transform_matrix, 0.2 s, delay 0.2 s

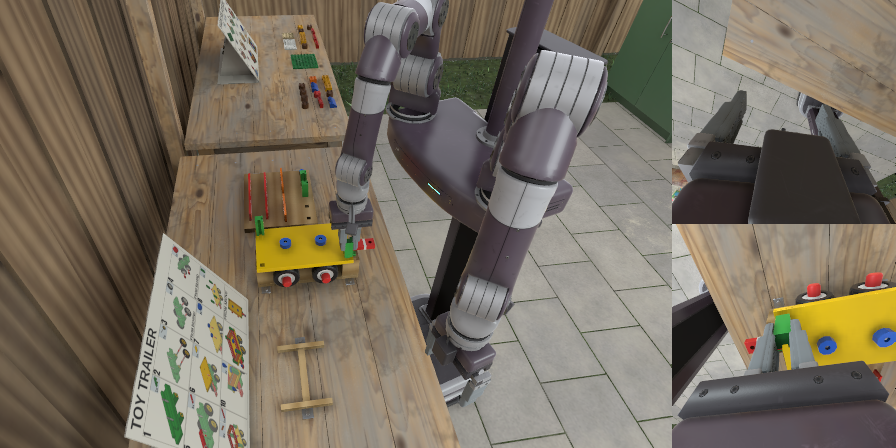R 323 8 921, 0 0 -100, 97 -25 0, 19. L 319 412 981, 0 0 -100, 1 -100 0, 94. Base. Camera 673 668 1693, -31 -65 -69, -91 41 3
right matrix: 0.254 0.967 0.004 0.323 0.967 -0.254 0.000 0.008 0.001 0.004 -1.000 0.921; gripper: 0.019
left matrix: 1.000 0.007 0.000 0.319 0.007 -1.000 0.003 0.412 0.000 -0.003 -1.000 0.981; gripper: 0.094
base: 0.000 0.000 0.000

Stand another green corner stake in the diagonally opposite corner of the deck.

right matrix: 0.254 0.967 0.003 0.322 0.967 -0.254 0.000 0.009 0.001 0.003 -1.000 0.914; gripper: 0.000
